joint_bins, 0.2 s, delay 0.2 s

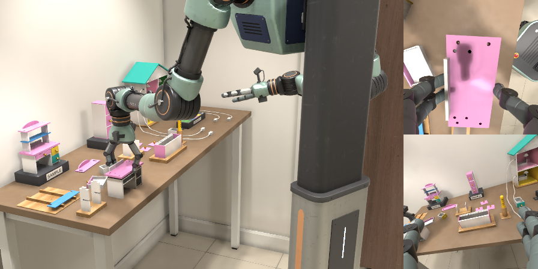R joints -10 15 97 86 -40 29, 528 -170 244, 73 64 -26, 57 -77 -28, 126, tips 0 -75 146, 12 74 147, -12 74 147. L joints 14 8 73 8 -87 30, 487 301 83, -1 0 -100, -85 -53 1, 59, tips 0 38 145, 12 -38 146, -12 -38 146. Torso joints 916. Base. Camera -879 936 682, 78 -54 -31, -57 -82 -1

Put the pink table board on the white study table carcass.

128 128 128 128 128 128 255 128 128 128 128 128 128 128 128 128 128 128 128 128 128 128 134 128 135 128 128 123 128 128 122 128 128 128 128 128
